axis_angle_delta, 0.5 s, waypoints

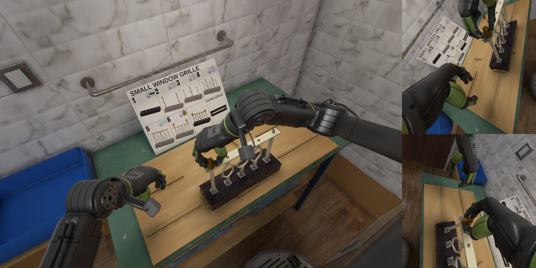R 425 119 239, 0 0 -100, 60 80 0, 16, tips 15 33 123, 24 63 125, 5 64 124, -10 43 56, -22 42 51. L 436 296 211, -1 -1 -100, -70 71 0, 40, tips 15 -19 124, 24 -75 125, 6 -74 125, -10 -40 66, -22 -39 59. Base. Camera 132 265 731, 61 -27 -74, -49 -87 -10

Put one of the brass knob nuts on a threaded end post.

right position: 0.0 -0.1 0.1; rotation: -0.66 0.71 -0.24 0.1; gripper: 3.4; thumb: 0.0 -1.0 0.0; index: 0.0 1.0 0.0; middle: 0.1 0.9 0.0; ring: 0.0 -0.1 0.3; little: 0.0 -0.2 0.2
left position: 0.0 0.0 0.0; gripper: 4.0; thumb: 0.0 0.0 0.0; middle: 0.0 0.0 0.0; ring: 0.0 0.0 0.0; little: 0.1 0.0 -0.1
base: 0.0 0.0 0.0
